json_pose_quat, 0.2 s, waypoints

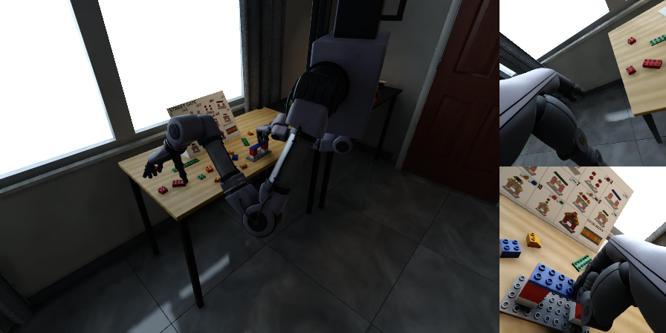R 440 -342 82, 21 -9 -97, 88 -43 23, 0, tips 21 44 80, 20 46 124, 5 44 74, -11 40 66, -27 37 60. L 462 339 288, 0 0 -100, -100 0 0, 96, tips 15 12 123, 26 -105 124, 5 -106 125, -16 -106 122, -40 -102 103. Base. Camera -90 862 789, 37 -75 -55, -90 -44 -1
{"right": {"position": [0.440, -0.342, 0.082], "rotation": [0.093, 0.842, 0.528, 0.066], "gripper": 0.000, "thumb": [0.021, 0.044, 0.080], "index": [0.020, 0.046, 0.124], "middle": [0.005, 0.044, 0.074], "ring": [-0.011, 0.040, 0.066], "little": [-0.027, 0.037, 0.060]}, "left": {"position": [0.462, 0.339, 0.288], "rotation": [0.000, -0.707, 0.707, -0.001], "gripper": 0.096, "thumb": [0.015, 0.012, 0.123], "index": [0.026, -0.105, 0.124], "middle": [0.005, -0.106, 0.125], "ring": [-0.016, -0.106, 0.122], "little": [-0.040, -0.102, 0.103]}, "base": [0.000, 0.000, 0.000]}

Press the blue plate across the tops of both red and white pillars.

{"right": {"position": [0.439, -0.342, 0.078], "rotation": [0.087, 0.843, 0.528, 0.054], "index": [0.020, 0.050, 0.125], "middle": [0.005, 0.043, 0.075]}, "left": {"position": [0.460, 0.340, 0.288]}}
